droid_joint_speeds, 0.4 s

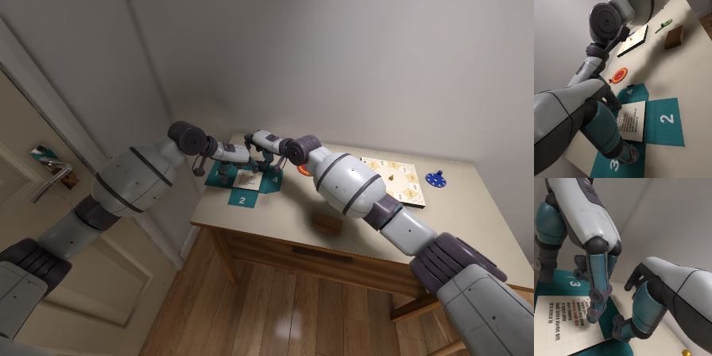R joints 71 17 -62 79 58 -29 -7, 812 191 45, 22 41 -88, 54 70 46, 38, tips 23 18 143, 23 98 145, 8 55 93. L joints 48 44 -28 104 64 -63 -30, 704 219 44, 16 0 -99, -54 84 -9, 63, tips 23 -1 153, 22 -114 155, 8 -54 93. Torso joints 480. Base. Head 11 49. Camera 192 15 640, 65 13 -75, 20 -98 0

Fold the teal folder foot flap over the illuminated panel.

[0.00, 0.00, 0.00, 0.00, 0.00, 0.00, 0.00, 0.67, 0.000, 0.000, 0.000, 0.000, 0.000, 0.000, 0.000, 0.000, 0.000, -0.01, -0.03, 0.13, -0.12, 0.14, -0.09, 0.42, 0.49, 0.000, 0.000, 0.000, -0.003, 0.000, 0.000, 0.000, 0.000, 0.000, 0.000, 0.000, 0.000, 0.000, 0.00, 0.00]
